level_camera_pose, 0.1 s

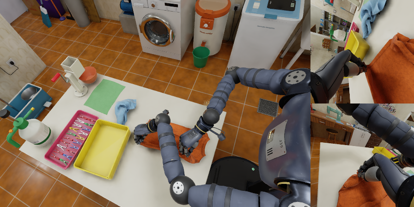R 49 898 262, -14 93 -35, -88 -28 -39, 0, tips 14 40 125, 21 51 125, 2 54 127, -13 47 122, -28 49 109. L -190 939 363, -22 90 -39, 91 4 -41, 0, tips 16 -44 125, 23 -55 127, 7 -47 125, -13 -47 122, -28 -49 109. Base. Camera 1879, -10 84 53, 99 12 0
R512724316486593465412472461000t500500500i500500500m500500500r500500500l500500500 L452735341478590461591504459000t500500500i500500500m500500500r500500500l500500500 B500500500

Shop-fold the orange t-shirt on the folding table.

R514724320484591461413468462000t505539480i498481490m502486493l500501500 L453735343476587457591505459000t504461479i496525489m497509495
